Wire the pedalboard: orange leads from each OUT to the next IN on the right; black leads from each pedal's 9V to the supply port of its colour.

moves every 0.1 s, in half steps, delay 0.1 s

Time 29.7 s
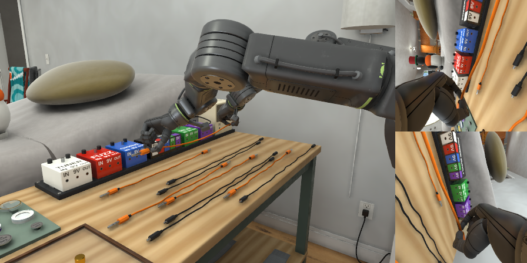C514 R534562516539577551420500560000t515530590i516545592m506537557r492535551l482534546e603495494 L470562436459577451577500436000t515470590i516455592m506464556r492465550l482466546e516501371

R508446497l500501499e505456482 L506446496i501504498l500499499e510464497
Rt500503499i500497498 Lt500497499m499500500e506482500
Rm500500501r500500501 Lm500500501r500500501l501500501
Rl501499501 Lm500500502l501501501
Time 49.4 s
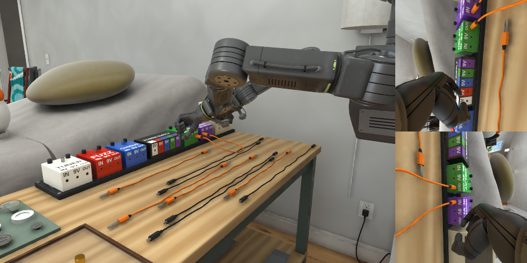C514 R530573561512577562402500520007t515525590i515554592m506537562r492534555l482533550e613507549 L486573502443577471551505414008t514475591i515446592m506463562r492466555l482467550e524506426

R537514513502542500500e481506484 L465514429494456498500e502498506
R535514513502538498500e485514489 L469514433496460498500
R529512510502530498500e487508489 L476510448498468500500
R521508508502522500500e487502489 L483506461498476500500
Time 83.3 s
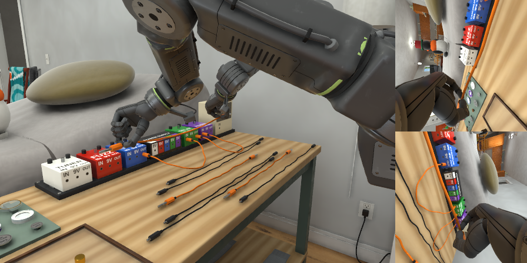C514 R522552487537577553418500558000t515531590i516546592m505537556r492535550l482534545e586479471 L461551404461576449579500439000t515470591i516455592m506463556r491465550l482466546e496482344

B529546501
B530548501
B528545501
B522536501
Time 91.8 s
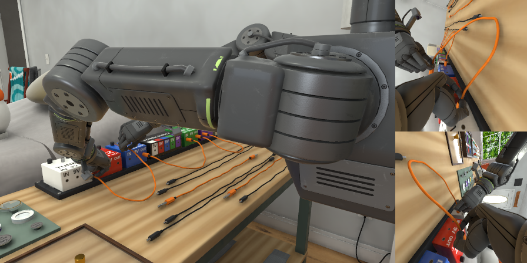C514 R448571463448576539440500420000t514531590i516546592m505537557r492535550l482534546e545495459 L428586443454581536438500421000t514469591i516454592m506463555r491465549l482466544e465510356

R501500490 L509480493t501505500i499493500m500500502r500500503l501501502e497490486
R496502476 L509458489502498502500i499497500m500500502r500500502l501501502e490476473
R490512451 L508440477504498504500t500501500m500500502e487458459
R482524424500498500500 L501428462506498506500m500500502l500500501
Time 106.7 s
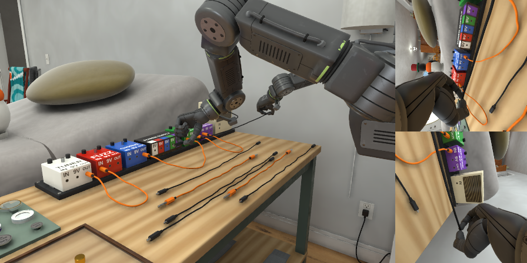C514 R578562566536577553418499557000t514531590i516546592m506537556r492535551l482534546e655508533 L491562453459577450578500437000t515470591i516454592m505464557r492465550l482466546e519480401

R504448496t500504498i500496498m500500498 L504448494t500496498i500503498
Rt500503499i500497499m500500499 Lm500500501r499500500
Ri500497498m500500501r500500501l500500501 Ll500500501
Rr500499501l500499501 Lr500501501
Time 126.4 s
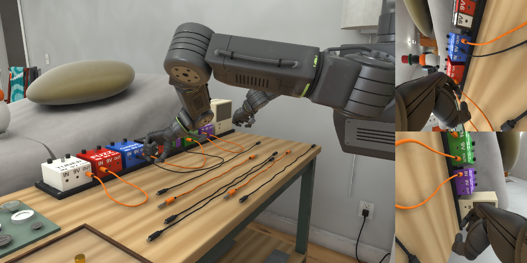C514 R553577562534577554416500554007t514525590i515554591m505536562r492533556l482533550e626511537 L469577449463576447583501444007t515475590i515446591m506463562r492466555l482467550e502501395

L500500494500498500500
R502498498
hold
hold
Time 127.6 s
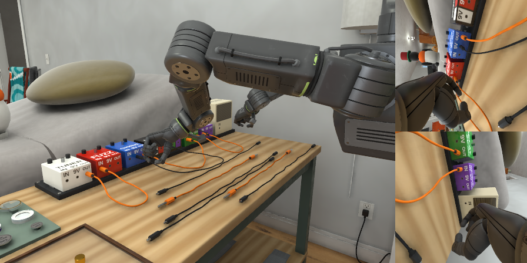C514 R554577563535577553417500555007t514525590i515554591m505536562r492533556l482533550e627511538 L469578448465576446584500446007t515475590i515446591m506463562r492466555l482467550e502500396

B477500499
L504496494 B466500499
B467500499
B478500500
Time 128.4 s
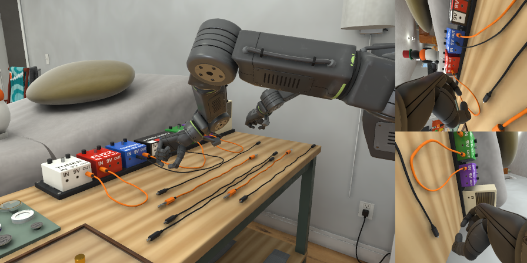C514 R565578556536577553417501555007t514525590i515554591m505536562r492533556l482533550e638511529 L479578441465576446584500446007t515475590i515446591m506463562r492466555l482467550e513501388

hold
hold
hold
hold
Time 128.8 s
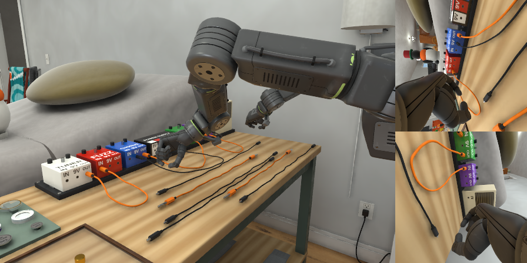C514 R565577555536577554417500555007t514525590i515554591m505536562r492533556l482533550e638511530 L480577440465576446584500446007t515475590i515446591m506463562r492466555l482467550e513500388

hold
hold
R502500498 L502502498
R502518498 L502520498500506500500
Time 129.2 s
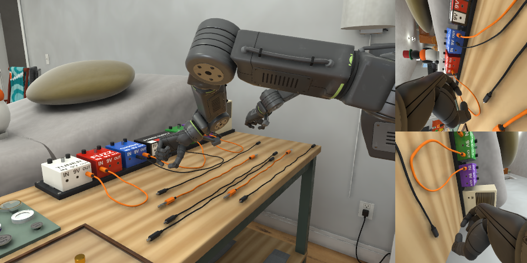C514 R565577555536577554417500555007t514525590i515554591m505536562r492533556l482533550e637511530 L480578441465576446584500446007t515475590i515446591m506463562r492466555l482467550e513500388

R504540500 L504540500500512500500
R504558500 L504556500500516500500
R504564500 L504564500500518500500
R504564498500498500500 L502562498502518500500
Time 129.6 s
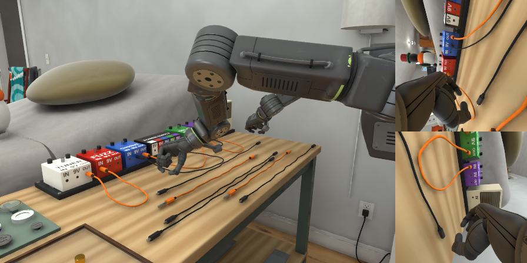C514 R565583555536577553417500555007t514525590i515554591m505536562r492533556l482533550e637514529 L480583441462576447581500442007t515475590i515446591m506463562r492466555l482467550e513503388

R504558498 L502558498502516498500e498534506
R502548498 L502548498502512498500e499526508
R502536498 L502536498
R502524498 L502524498
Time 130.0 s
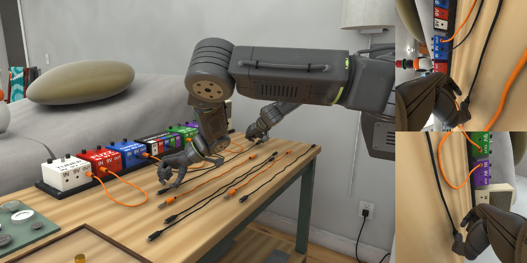C514 R566593555536576554416500555007t514525590i515554591m505536562r492533556l482533550e635519529 L480593441458577452575500434007t515475590i515446591m506463562r492466555l482467550e512509389

R502514498 L502514498
hold
L502502498
hold
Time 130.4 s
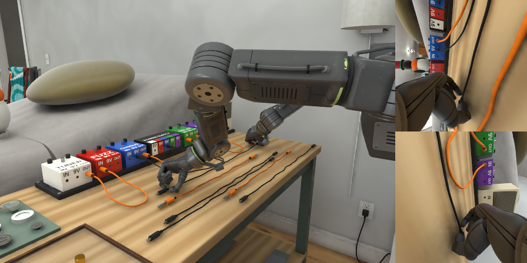C514 R566596555535576554416500555007t514525590i515554591m505536562r492533556l482533550e634521529 L480596441458577452575500434007t515475590i515446591m506463562r492466555l482467550e512511390

Ri500499500
hold
hold
Rt500504500i500495500 Lt500496500i501505500
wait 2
Ri500495500 Li500505500
Rt500502500 Lt500498500
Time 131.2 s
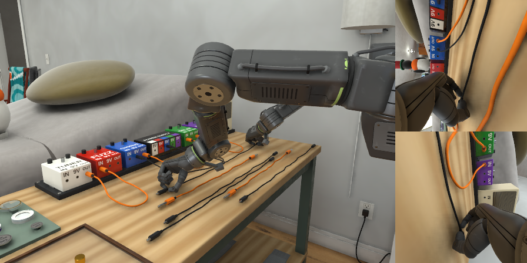C514 R566596555535577554416500555002t514529590i515551592m505536562r492533556l482533550e634521529 L480596441458577452575500434002t515471590i515450591m506463562r492466555l482467550e512511390

Ri500495500 Li500504500
Rt500503500i500495500 Lt500497500i501504500
Rt501503500i501495500 Lt500501500i500500501
Rt501500500i500499500 Lt500498499i500502499m500500499
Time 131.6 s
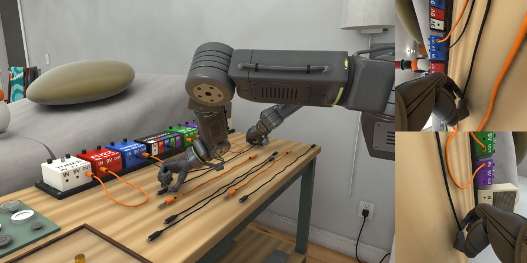C514 R566596555535577554416500555000t514530590i515547592m505536562r492533556l482533550e634521529 L480596441458577452575500434000t515470590i516454592m506463562r492466555l482467550e512511390

Rt501503498i501496498m500500499r500501499l500500499 L500502498t501496498i501505498m500500497r500500497l500500498
Rt501505497i501495497m500500497r500500497l500500498
Lm500500497
R502498498m500500497l501500498 L502498498m500500497r500500498l501500498
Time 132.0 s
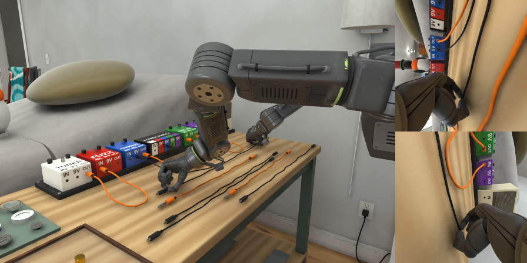C514 R566596555535577554416500555000t515531591i516546592m505536562r492534555l482533550e634521529 L480596441458577452575500434000t515470590i516454592m506463560r492466554l482467549e512511390

R502494498m500500497r500500498l501500498 L502494498r500500498
R506474496r500500498e506482502 L506474494t500495498m500500497r500500498l501500498
R515446489t500504498m500500497r500500498l500500498e520468506 L513446489t500496498i500504498r500500498l500500498
R528414480t500503499i500497499r500501498e540454507 L528416478t500497499i500503499r500499498l500499499e499468484
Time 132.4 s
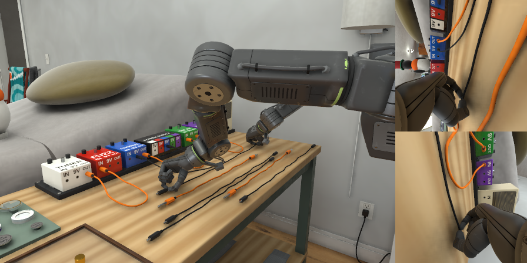C514 R566596555535577554416500555000t515531590i516546592m505536558r492533552l483533547e634520529 L480596441458577452575500434000t515470591i516454592m506463557r492466551l483467547e512510389

R541392469m500501499l500501499e558448509 L541392467i500503498e502428454
R549380462e568448507 L551380462m500500501r499499500l500499500e508414448
R553374460i501496498m500500501l500501500e568440501 L553372460t500496498e520394455
R549376464t500504498e555422494 L549376462i501504498e531390464
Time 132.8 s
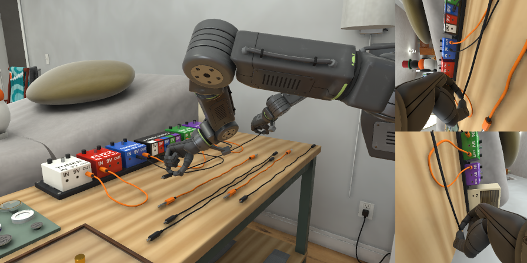C514 R571580551535577554416500555000t515531591i515546592m505537556r492534550l482534546e643512530 L486580437457577453575501433000t514470591i516454592m506463556r492465550l482466545e512499382

R543382469r499501500e541410487 L541384467t501495498e538390473
R530394478t501505498i501495497m500500499r499501499l500500499e529412484 L528396476m500500499r500500499l500500499e540404477
R519408485500502500500e521426484 L517410483498498500500i501505497r500499499e541416485
R511430491m500501498r500501498e513448485 L509432491m500500498e535438493
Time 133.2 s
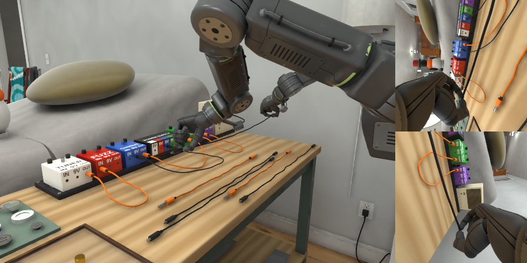C514 R578561546535577554416500554000t514531591i516546592m505537556r491535550l482534546e651499529 L493561432457577453574501433000t514470591i516454592m506463556r491465550l482466545e517482376

Rt500504498e505470490 L504458494i500504498r500499499e522462498
Rt500503498i500497498m500501500r501500500 Lt500497498i500503498m499500500
Rm500500501r500499501 Lm500500501r500501501l500500501
Rm500499502l500500501 Lm500500502
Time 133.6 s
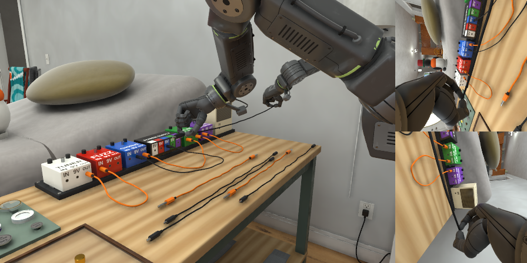C514 R580552545535577554416500555000t515531591i516546592m505538555r492536549l482534545e653493527 L494552431457577452575500434000t515470591i516454592m506463555r491464549l482466544e522474374

Rr500500501 L502500498
B501501500
B506507500
R500498498 B516519501
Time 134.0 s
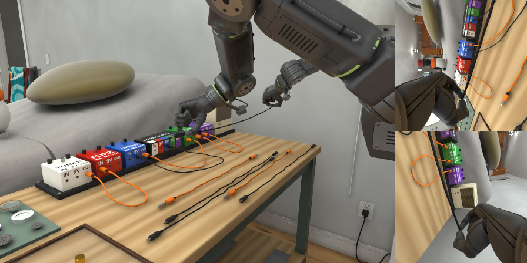C514 R579552545535577554416500555000t514531590i516546592m505536556r492535550l482534546e653493527 L494552431457577452575500434000t514470590i516454592m506463556r491465550l482466545e522473375

B525530502
B529535502
R492498495 B527533502
B520524502
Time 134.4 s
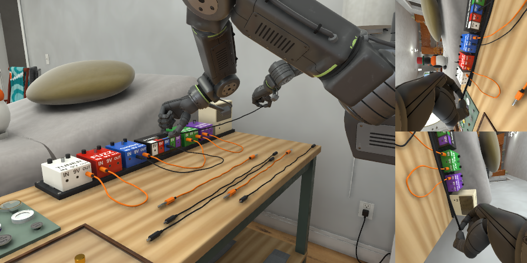C514 R568552543535577554416500555000t514531590i516546592m505536556r492535550l482534546e639492524 L483552428458576452575500434000t514470590i516454592m506463556r491465550l482466545e508474371

hold
hold
hold
hold
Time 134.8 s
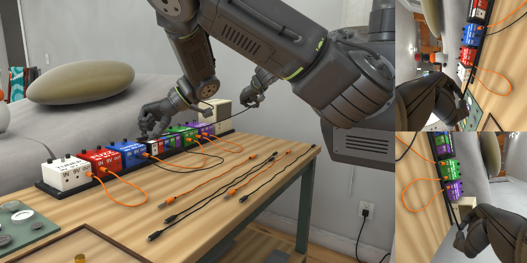C514 R557552539535577554416500554000t514531590i516546592m505536556r492535550l482534546e632493522 L472552425458577452576500434000t514470590i516454592m506463556r491465550l482466545e501473369

hold
hold
hold
hold
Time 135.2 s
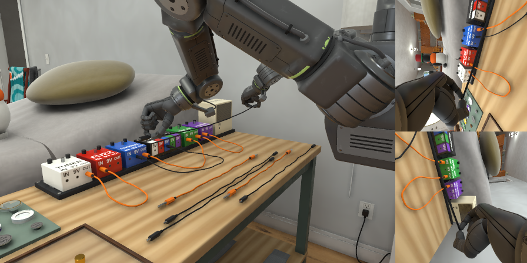C514 R557552540535577554416500554000t514531590i516546592m505536556r492535550l482534546e632493522 L472552425458577451576500434000t514470590i516454592m506463556r491465550l482466545e501474369

hold
hold
hold
hold
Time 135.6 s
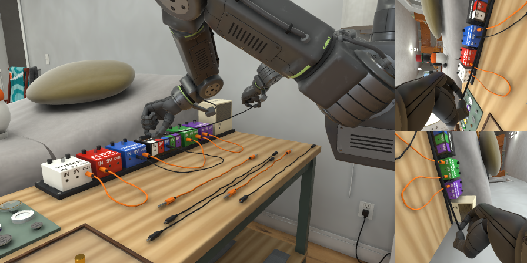C514 R558552540535577554416500554000t514531590i516546592m505536556r492535550l482534546e632493522 L473552425458577452576500434000t514470590i516454592m506463556r491465550l482466545e501473369

hold
R477498480500494500500 L496498506500506500500
R449498462500486500500 L489498513500514500500
R418500439500478500500 L480502521500522500500
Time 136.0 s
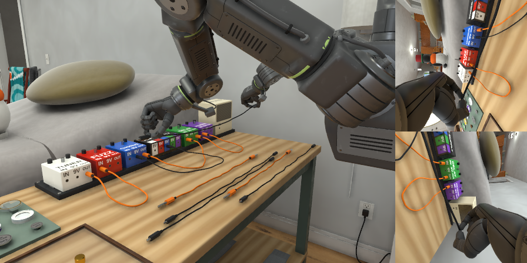C514 R556552539534577554415500553000t514531590i516546592m505536556r492535550l482534546e631492522 L472552426457577452575500433000t514470590i516454592m506463556r491465550l482466545e501474369

R399502428500474500500e401480484 L476506524500528500500
R390502421500470500500e395482480 L474508526500530500500e485522485
R388502419500468502500e396486474 L474508528502532500500e480534478
R388506419500466502500e402494472 L476510528502534500500e474546472
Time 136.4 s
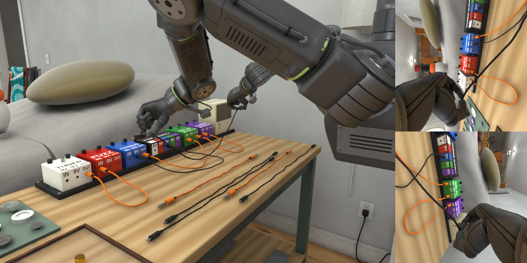C514 R539552528526576559408500540000t514531590i516546592m505536556r492535550l482534546e617489520 L468553430451576459564499423000t514470590i516454592m506463556r491465550l482466545e500475368

R388506419500464502500t501504499i501496498e404500468 L474514528502534500500e472554470
R388510419500462500500t501504498e408506467 L474516528502536500500t501496498i501504498e474556470
R388510421500462500500t501505498i501495497m500501499r499500499l500500499e412510465 L474520528500538502500t501495498e476558470
R388512421500460500500e417516463 L474524528500540502500i501505498m500500499l501500499e478560472
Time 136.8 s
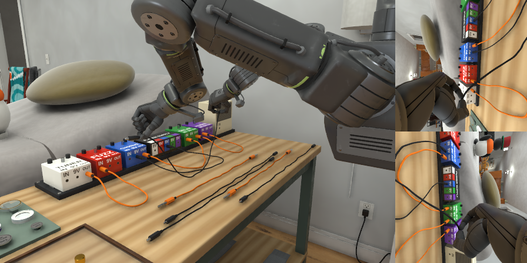C514 R520554515514576563402500521000t515531591i516546592m505536556r492535550l482534546e601489516 L464555436444577469548500412000t514470590i516454592m506463556r491465550l482466545e496483363

R388512423500458502500m500501498e421520462 L474528530502540502500r500499499e480560472
R390516423500456502500r500501499l500501499e425522460 L472532530502542500500i500505497m500500498e482560475
R390518425500454502500e429526460 L472534530502544500500l500499499e486558477
R391520427500452502500e433530459 L472538528502546500500r500500499e487558481
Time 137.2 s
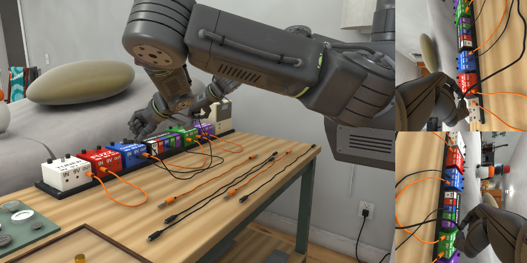C514 R501556503500576564400501499000t515531591i516546592m505538554r491535549l481534544e587491509 L459560441438577483527500404000t514470591i516455592m506463555r492465549l482466545e492492359

R395522432500452502500e439534459 L472542528502548500500e489548489
R401522436500450502500e447542466 L472544528500550500500
R406522443500450502500e454554472 L474546526500550500500
R414524449498450502500e460558475 L476546524500550500500
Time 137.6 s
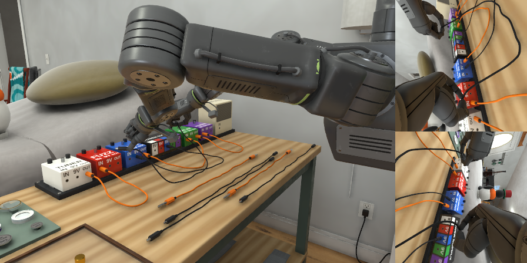C514 R485559493485576563403501475000t515531591i516546592m505538554r491536549l481535544e576496502 L454566446436577498503500400000t514470591i516455592m506463555r492465548l482465544e491500356

R421526458498450502500e462550471 L478546524502550500500
R431526464500450502500e464536467 L478544522502550500500
R436524471500448502500e468540469 L476540520502548500500
R444524478500448502500e472548474 L477536518502548502500e499504564
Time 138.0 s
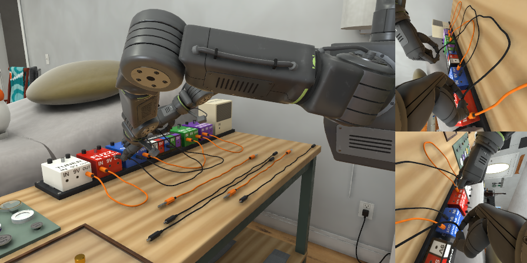C514 R470564485469577555414501450000t515531591i516546592m505538554r491536549l481535544e570503498 L450575450438577516475500403000t514470591i516455592m506463554r492465548l482465544e490500361

R449522484500450502500 L479534516502548500500i501504498e498522556
R456518493500454504500 L483534513500546500500t501496498i501503498m500500501r500500501e495542542
R464516495500460504500 L485532511498540500500l500501501e495548538
R472518502500474504500 L485528511498526500500i500504498e496550532
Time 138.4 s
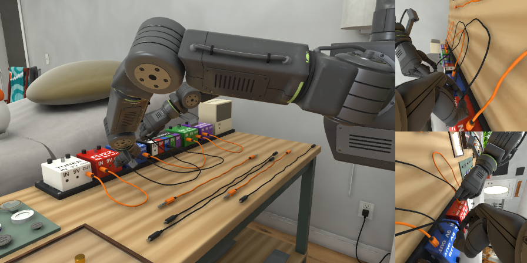C514 R460568481453577543433501426000t515531591i516546592m505538554r491536549l481535544e565511493 L446581454445576534447501415000t515470591i516454592m506463555r492465549l482465544e490502370

R476520504 L485526513t500495498e498548526
R486516505500494502500 L489518511500504500500t500496498
Li501503498m500500501
Rt500504498i501495498 Lr500500501l501500501
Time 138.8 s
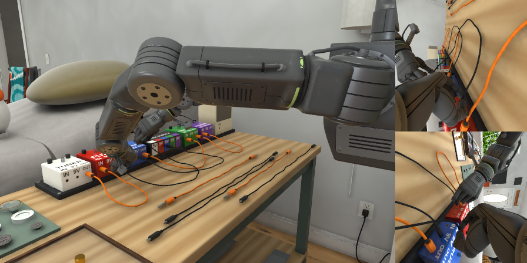C514 R455571481449577538440500420000t515531591i516546592m505538554r491536549l481535544e563521489 L443585456449577538440500420000t514470591i515454592m506463555r492465549l482466545e489509374

Rt500503498i500497498m500500501r500499500
Rm500499502r500499501l501499501 Lm500500501
Ri501497498
Rr500500502
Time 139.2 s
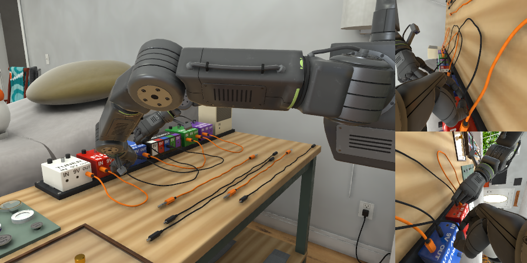C514 R455572481449577538440500420000t514530590i516546592m505537555r492535549l482534545e563522489 L443586457449577539440500420000t514470590i516454592m506463557r492465550l482466546e489510374

hold
R508498501 L504496500
hold
hold
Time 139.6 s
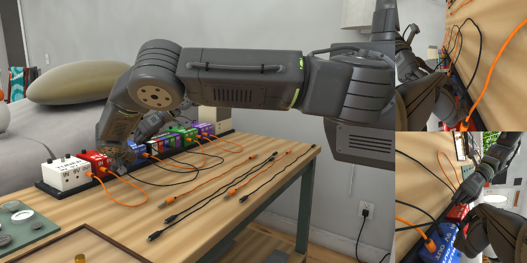C514 R455572481449577538440500420000t514531590i516546592m505537556r492535551l482534545e563522489 L443586457449577539440500420000t514470590i516454592m506463557r492465550l482466546e489510374

L504498500
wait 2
L502498502498502498500
L500498504496502496500
L500498504494502494500e504504520
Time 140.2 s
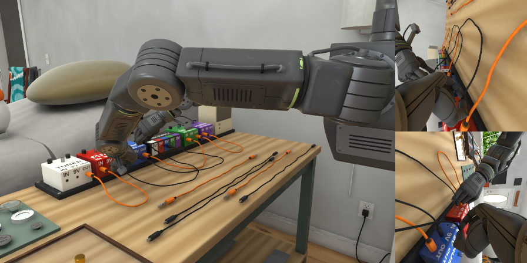C514 R455572481449577538440500420000t514531590i516546592m505537556r492535551l482534545e563521489 L443586457449577538440500420000t514470590i516454592m506463557r492465550l482466546e489510374

L500498504494502494500
L498498504
L498498506e501516510
L495498508e499522510
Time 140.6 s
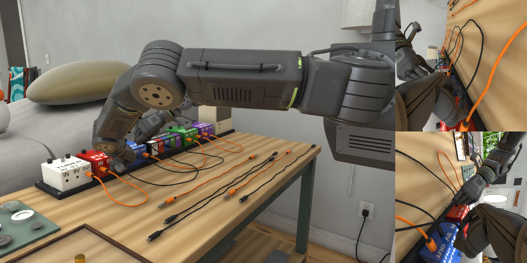C514 R455572481449577538440500420000t514531590i516546592m505537556r492535551l482534545e563522490 L442586457452580537439500421000t514470590i516454592m506463557r492465550l482466546e490510377

L493498508e501520510
L491498507e503518512
L491498507e503516514
L491496507e501516514
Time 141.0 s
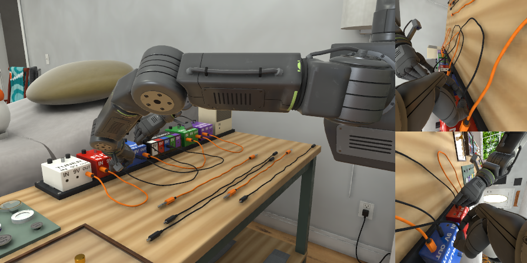C514 R456572481449577538440500420000t514531590i516546592m505537556r492535551l482534545e563522489 L441586458452580537439500421000t515470590i516454592m506463557r492465550l482466546e490512378

Li500504498
hold
Lt499495499i500505498m500500499r500500499l500500499
Lt500495498i501505498m500500498
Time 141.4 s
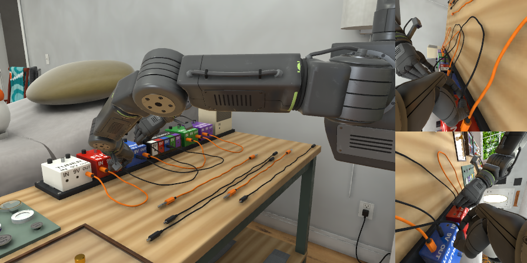C514 R456572481449577538440500420000t514531590i516546592m505537556r492535551l482534545e563522489 L441586459452580537439500421000t516470590i516454592m506463557r492465550l482466546e490514378

Lr500500498l500499499
L498498504l500499499
L494498506
L489498507
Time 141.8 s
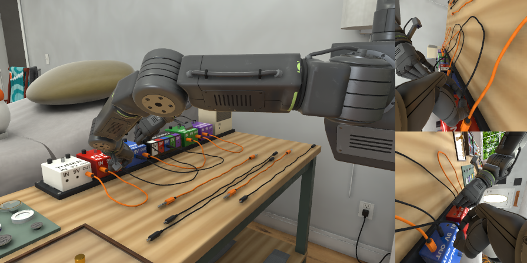C514 R456572481449577538440500420000t514531590i516546592m505537556r492535551l482534545e563522489 L441586459452580537439500421000t516470590i516454592m506463555r492465549l482465545e490514378

Re500504498 L487498509e503522516
L483498509e503526518
L481498511e503530518
L481500509
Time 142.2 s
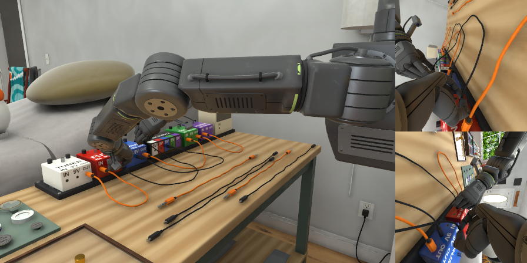C514 R456571481449577538440500420000t514531590i516546592m505537556r492535551l482534545e563522489 L440586460453580537439500421000t517470590i516454591m506463555r492465549l482465544e490515379

L483502507
L490500501
L498500496
L504500494e497502482
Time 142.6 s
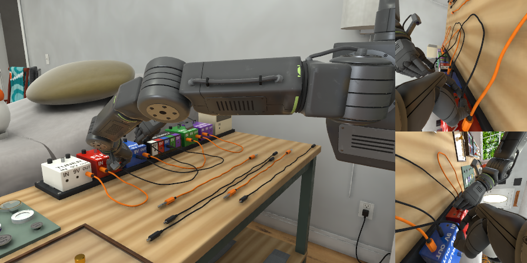C514 R456571481448577538440500420000t514531590i516546592m505537556r492535551l482534545e563522489 L439586460452580537439500421000t517469590i516454591m506463555r492465549l482465544e490517380

L509500493e496504480
L509498493
hold
hold
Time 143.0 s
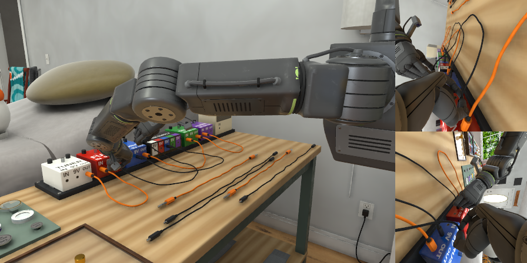C514 R455572481449577538440500420000t514531590i516546592m505537556r492535551l482534545e563522489 L439586460452580537439500421000t515469590i516454592m506463555r492465549l482465544e490517377

L506496496
hold
hold
Lm500499499
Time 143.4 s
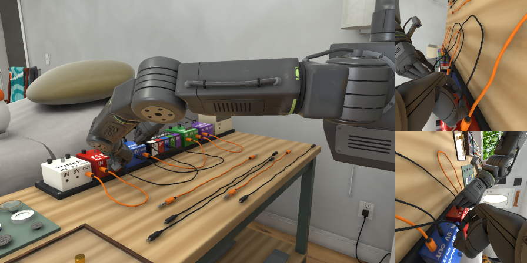C514 R455572481449577538440500420000t514531590i516546592m505537556r492535551l482534545e563522490 L440586459452580537439500421000t515469590i516454592m506463555r492465549l482465544e489517376

L506496496t500498499i500502498m500500501r500500501l500501501
L508494497t500502500i499497499m500500505r500501504l501501503
R508496501 L508490495t500505500i499493499m500501507l501502505
R519498512 L512474497t500506500i499493499l500500503
R536500527 L514458499502498502500i499495500m500500504r500500502l500500502
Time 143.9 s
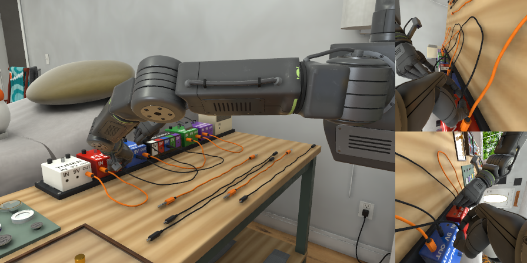C514 R455572481449577538440500420000t514531590i516546592m505537556r492535551l482534545e563521490 L440586459452580537439500421000t514470590i515452591m506464559r492466552l482467547e489516375

R557504547 L522448506502498504500t500502500r500500502l500500502
R576510560e556482575 L527444514l500500501
R585518569e568490578 L538450533502500504500r500500502l500500501
R585528571500500500500e569498570 L544456552
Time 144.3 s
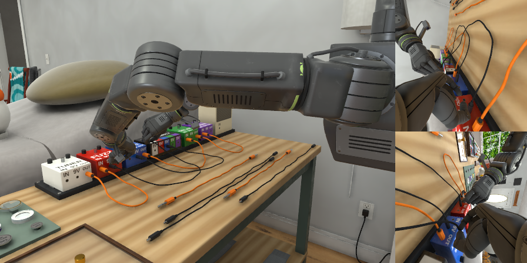C514 R461572486449577538440500420000t514531590i516546592m505537556r492535551l482534545e569519498 L442580459451579537440500420007t514475590i515447591m506464562r492466554l482467549e489510372

R573538564i500496498m500500501l500500501 L549468572502500502500
R558546553t501504499 L552474584502500502500
R539546537t500503499 L551484588502500502500
R524542524t501503499 L546490582502500502500
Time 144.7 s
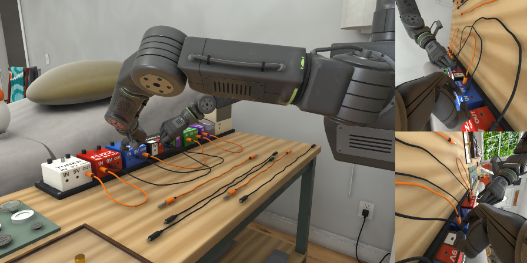C514 R474578498448576539440500420000t514531590i516546592m505537557r492535551l482534546e580520509 L450573469449578538440500420007t514475590i515447591m506464563r492466555l482467550e491504378

R513532513 L537494565
R506522504 L526496546
R502512500 L516498525
hold
